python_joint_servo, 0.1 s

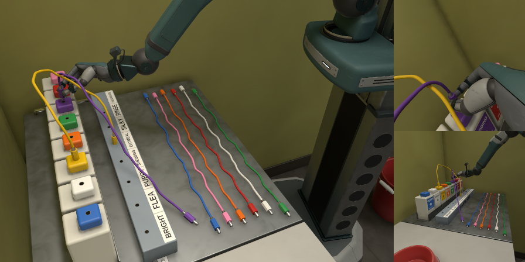R joints 2 67 75 -38 78, 860 13 208, 76 57 -33, 60 -80 0, 3, tips 15 34 124, 16 58 126, 7 45 62. Torso joints 742. Base. Camera 636 862 726, -13 -76 -64, -99 16 1
arm.servo_j([0.029, 1.174, 1.316, -0.656, 1.364])
arm.gripper.move(0.003)
arm.move_thumb(0.015, 0.034, 0.124)
arm.move_index(0.016, 0.058, 0.126)
arm.move_middle(0.007, 0.045, 0.062)
torso.move(0.742)
base.move(0.000, 0.000, 0.000)

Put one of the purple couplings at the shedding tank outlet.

arm.servo_j([0.029, 1.185, 1.307, -0.658, 1.364])
arm.gripper.move(0.000)
arm.move_thumb(0.019, 0.049, 0.120)
arm.move_index(0.018, 0.046, 0.122)
